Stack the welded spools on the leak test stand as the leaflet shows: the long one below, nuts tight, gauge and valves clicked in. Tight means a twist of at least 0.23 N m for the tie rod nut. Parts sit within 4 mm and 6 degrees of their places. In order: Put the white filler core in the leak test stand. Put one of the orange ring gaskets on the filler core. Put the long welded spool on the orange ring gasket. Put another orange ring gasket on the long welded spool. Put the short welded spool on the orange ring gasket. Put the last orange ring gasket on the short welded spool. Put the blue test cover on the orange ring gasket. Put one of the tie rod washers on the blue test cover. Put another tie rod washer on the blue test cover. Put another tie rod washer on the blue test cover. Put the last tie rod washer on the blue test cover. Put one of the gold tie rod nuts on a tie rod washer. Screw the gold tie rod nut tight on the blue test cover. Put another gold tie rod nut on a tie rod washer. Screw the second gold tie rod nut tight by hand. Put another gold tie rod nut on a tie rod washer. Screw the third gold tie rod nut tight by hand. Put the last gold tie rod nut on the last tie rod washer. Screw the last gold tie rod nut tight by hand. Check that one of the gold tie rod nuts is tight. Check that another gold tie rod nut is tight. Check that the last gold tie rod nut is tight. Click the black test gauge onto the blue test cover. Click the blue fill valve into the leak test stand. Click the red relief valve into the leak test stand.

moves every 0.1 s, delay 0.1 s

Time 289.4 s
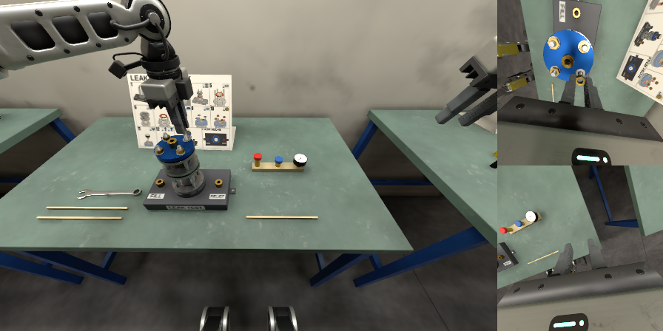C546 R597544321505597526598500481029e628522251 L457563341500600500512500599016e405514292 E500546

L501503501
L501505501
L500505501
L500505500
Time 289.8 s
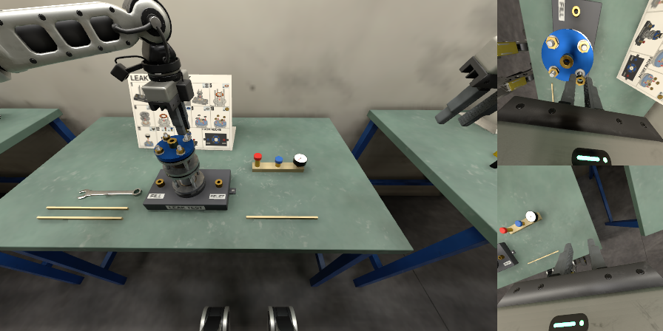C546 R597544321505597526598500481029e628522251 L457564341500600500512500599016e405515292 E500546

L500506500
L500506500
L500506500
L500505500
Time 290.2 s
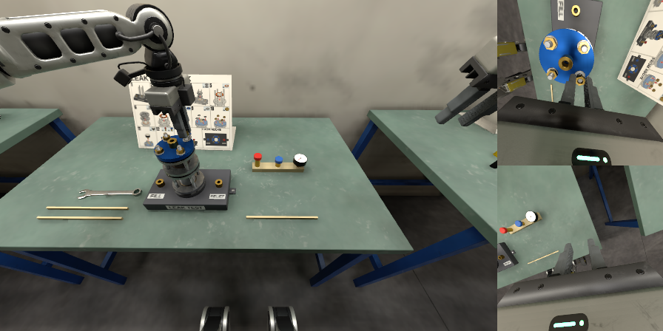C546 R597544321505597526598500481029e628522251 L457567341500600500512500599016e405516292 E500546

L500504500
L500503500
L500502500
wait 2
L500501500500521500500
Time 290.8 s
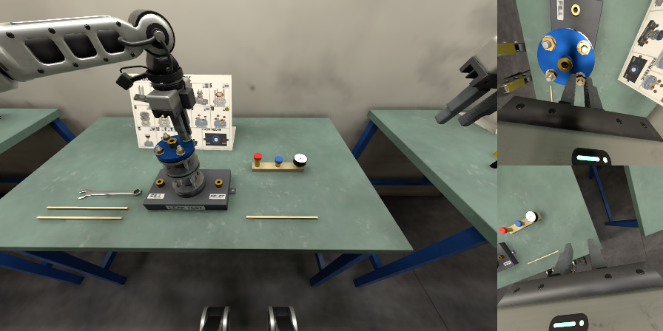C546 R597544321505597526598500481029e628522251 L457568341500600500512500599016e405516292 E500546

L500501500500543500500
L500501500501551500500
L500502500501552500500
L500502500500552500500
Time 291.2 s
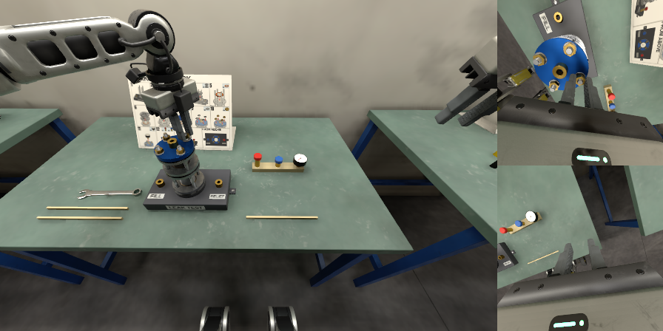C546 R597544321505597526598500481029e628522251 L457568341500600500559500581016e404518292 E500546

L500501501500552500500
L500501501500552500500e500501500
L500502501500551500500
L500502501500551500500
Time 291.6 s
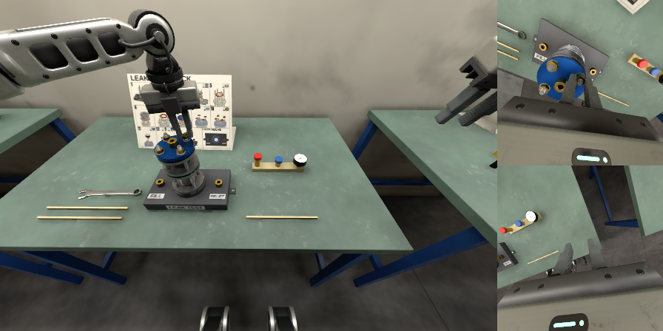C546 R597544321505597526598500481029e628522251 L457568341500600500599500515016e404519292 E500546

L501502501500552500500
L501502501501552500500
L501502501501552499500
L501502501500552500500
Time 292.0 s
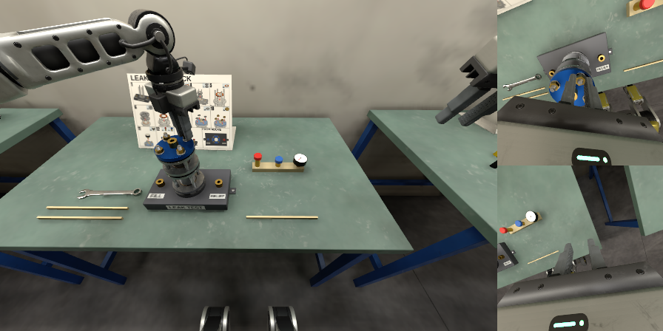C546 R597544321505597526598500481029e628522251 L457568341500600500574500433016e404521293 E500546

L501502500500551500500e500500500
L501502500500551499500
L501502500500552500500
L501502500500552500500
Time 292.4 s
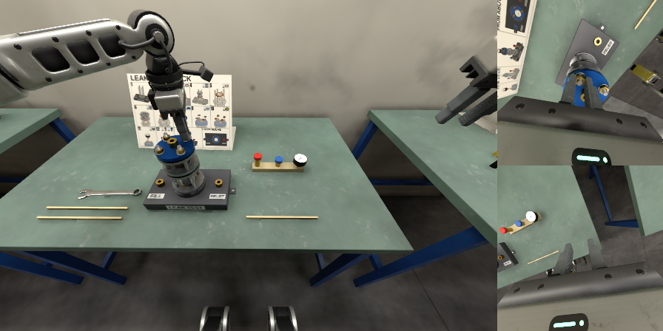C546 R597544321505597526598500481029e628522251 L457568341500600500505500400016e404521293 E500546

L501502500500552500500
L501502500500552500500
L501502500500552500500
L501502500500552500500
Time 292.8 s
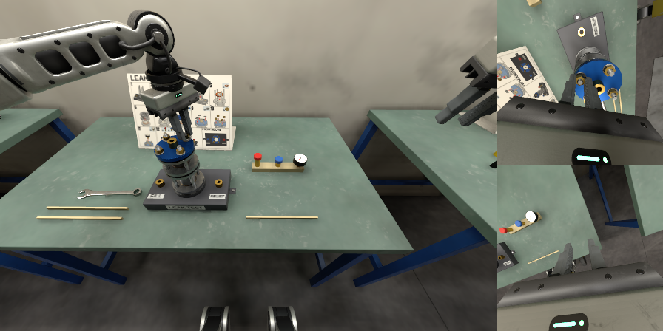C546 R597544321505597526598500481029e628522251 L457568341500600501440501420016e404522293 E500546

L501502499500551500500
L501502499500551500500
L501502499500552500500e500500500
L501502499500552500500
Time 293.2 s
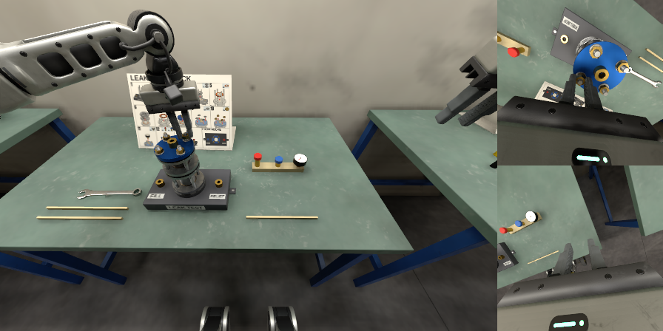C546 R597544321505597526598500481029e628522251 L457568341500600501401501485016e404524293 E500546

L501502499500548500500
L500501499500530500500
L500501499500511500500
hold
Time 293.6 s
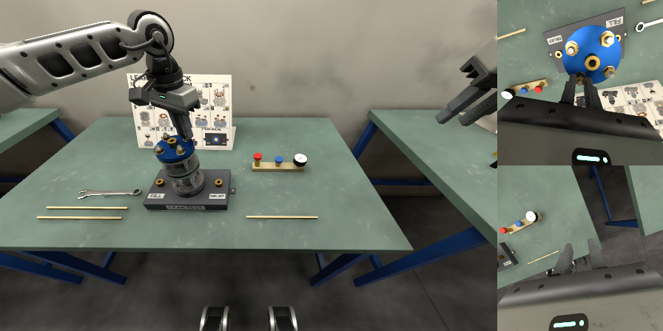C546 R597544321505597526598500481029e628522251 L457568341501600501412500548016e404524293 E500546

hold
L500500500
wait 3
L500500500500500500515
L500500500500500500508
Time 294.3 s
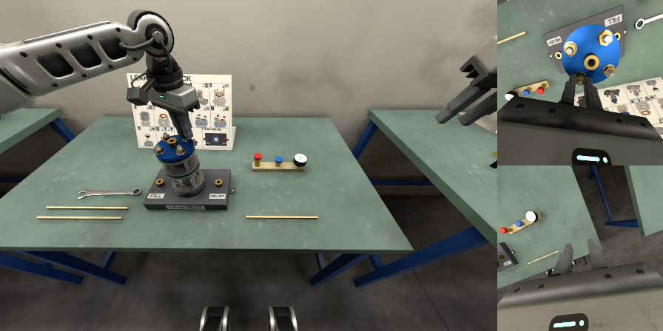C546 R597544321505597526598500481029e628522251 L457568341501600501413500550016e404524293 E500546

hold
hold
L500500500500498500500
L500500500500482500500
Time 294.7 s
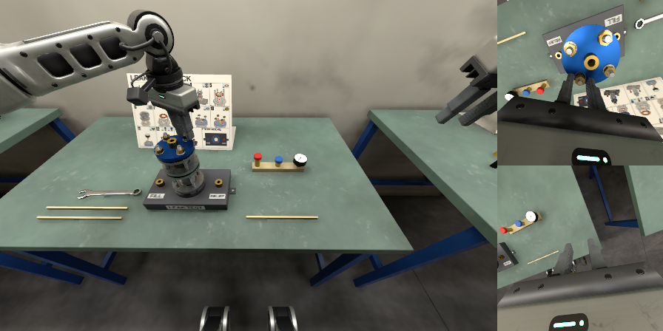C546 R597544321505597526598500481029e628522251 L457568341501600501413500550024e404524293 E500546

L500501499499461500500
L500501499499450500500
L500501500500447500500
L500500500500447500500
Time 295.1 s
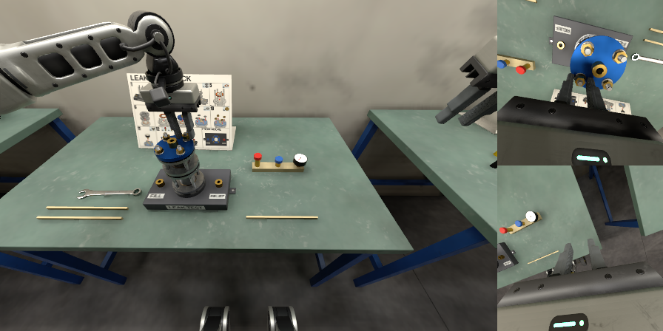C546 R597544321505597526598500481029e628522251 L457569341501600500402501482024e404524293 E500546

L500500500500448500500
L500500500500448500500e500494499
L500500500500447500500
L500500500500447499500
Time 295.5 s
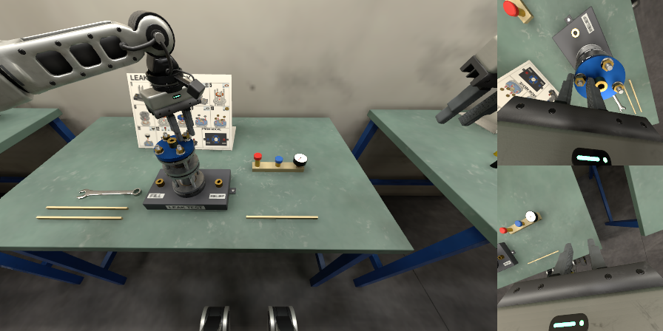C546 R597544321505597526598500481029e627522251 L457568341500600501445500417024e404522293 E500546

L500500500500447499500
L500500500499448500500
L500500500499448500500
L500500500500447500500
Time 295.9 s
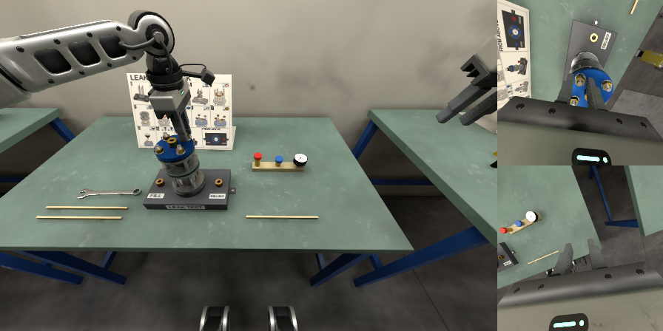C546 R597543321505597526598500481029e627522251 L457568341500600500511500401024e404522293 E500546

L500500500500447500500
L500500500500448500500
L500500500500448500500e500494499
L500500500500447500500
